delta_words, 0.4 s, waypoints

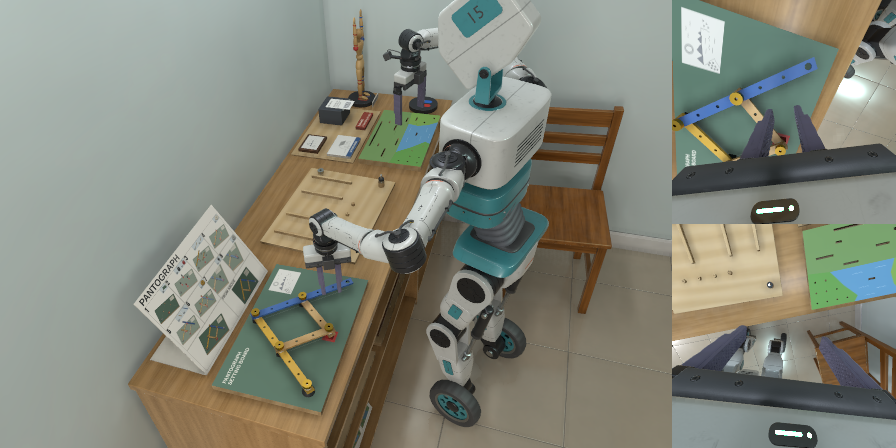R 180 1012 1722, 0 100 0, 63 0 78, 128. L -111 1236 1123, 0 100 -1, 99 0 13, 36. Base. Camera 1344, -5 66 75, 100 8 0

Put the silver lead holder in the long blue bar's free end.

R right 0 L right 27 down 11 away 115 ccw 2
